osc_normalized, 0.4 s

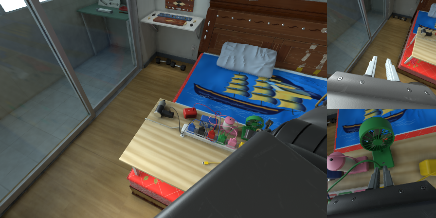R 224 -727 843, 33 -53 -78, -85 -52 0, 11. L 573 326 1148, 65 -44 -62, -66 -72 -19, 25. Base. Head -35 48. Camera 114 -46 1602, 55 -38 -74, -57 -82 0

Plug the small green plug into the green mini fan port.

[-0.006, -0.008, -0.034, -0.010, 0.008, 0.006, 0.99, 0.000, 0.000, 0.000, 0.000, 0.000, 0.000, 0.54, 0.000, 0.000, 0.000, 0.000, 0.000]
